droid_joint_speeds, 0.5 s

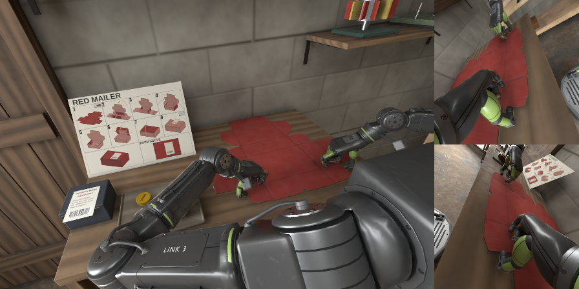R joints 56 67 -69 122 89 -48 -23, 386 -164 844, 4 9 -100, 35 93 10, 31, tips 15 14 108, 16 77 108, 7 43 75, -10 40 66, -21 39 59. L joints 45 61 -54 121 85 -56 -21, 385 149 844, 2 -9 -100, -34 94 -9, 31, tips 15 -14 109, 16 -77 108, 6 -44 74, -10 -40 67, -21 -39 60. Torso joints 358. Base. Camera -64 351 1379, 80 -17 -57, -26 -96 -8

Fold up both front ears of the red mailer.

[0.11, -0.03, 0.07, 0.06, 0.03, -0.13, 0.14, 0.87, 0.002, 0.003, -0.004, 0.000, 0.000, 0.000, 0.000, 0.000, 0.000, 0.000, 0.000, 0.000, 0.000, 0.000, 0.000, 0.13, -0.05, 0.04, 0.04, 0.04, -0.13, 0.13, 0.76, 0.002, -0.004, -0.004, 0.000, 0.000, 0.000, 0.000, 0.000, 0.000, 0.000, 0.000, 0.000, 0.000, 0.000, 0.000, 0.000, 0.000, 0.000, 0.000]
